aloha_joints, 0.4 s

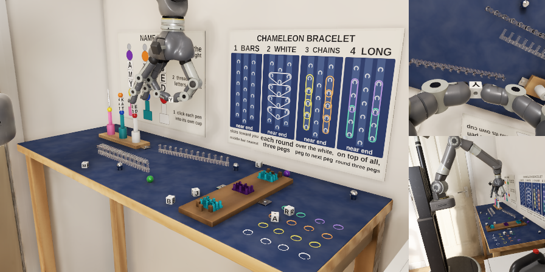R joints 25 26 19 106 -23 58 -122, 572 -73 173, -1 5 -100, -22 97 5, 10, tips 0 -19 157, 30 100 174, 0 14 160, -30 101 173. Torso joints 761. Base. Camera -156 -706 336, 78 57 -26, 59 -81 0
[0.443, 0.460, 0.337, 1.854, -0.401, 1.014, -2.122, 0.06, 0.000, -0.019, 0.157, 0.030, 0.100, 0.174, 0.000, 0.014, 0.160, -0.030, 0.101, 0.173, 0.761, 0.000, 0.000, 0.000]

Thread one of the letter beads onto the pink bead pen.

[0.302, 0.517, 0.451, 1.757, -0.502, 1.105, -2.288, 0.00, 0.000, -0.017, 0.156, 0.030, 0.100, 0.174, 0.000, 0.010, 0.158, -0.030, 0.101, 0.173, 0.761, 0.000, 0.000, 0.000]
